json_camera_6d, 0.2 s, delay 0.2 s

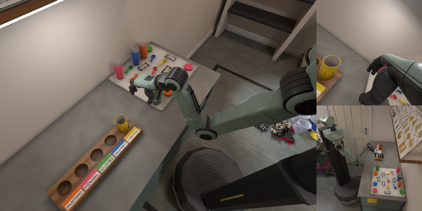R -81 -46 821, -17 47 86, -79 -58 17, 74, tips 20 9 148, 31 102 150, 8 103 150, -14 49 80. Base. Camera 822, 4 -56 -83
{"arm": {"position": [-0.081, -0.046, 0.821], "rotation": [-0.584, 0.659, -0.475, -0.795, -0.584, 0.167], "gripper": 0.074, "thumb": [0.020, 0.009, 0.148], "index": [0.031, 0.102, 0.150], "middle": [0.008, 0.103, 0.150], "ring": [-0.014, 0.049, 0.080]}, "base": [0.000, 0.000, 0.000]}

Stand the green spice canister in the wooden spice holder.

{"arm": {"position": [-0.013, -0.107, 0.872], "rotation": [-0.581, 0.664, -0.471, -0.795, -0.587, 0.152], "gripper": 0.074, "thumb": [0.020, 0.009, 0.148], "index": [0.031, 0.102, 0.150], "middle": [0.008, 0.103, 0.150], "ring": [-0.014, 0.049, 0.080]}, "base": [0.000, 0.000, 0.000]}
